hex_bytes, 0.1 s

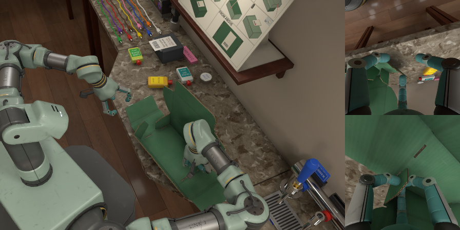R 162 1045 622, 12 99 12, -68 0 73, 0, tips 0 -13 130, 2 3 133, -8 2 133. L -148 996 863, 37 92 14, -62 13 78, 62, tips 0 39 141, 34 -20 141, -33 -19 141. Base. Camera 1075, 5 77 63, 100 -7 0

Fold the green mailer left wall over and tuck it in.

800800800800800800E8180080080080080080080080080080B85B879800800800903800800800800800800800800800800800800
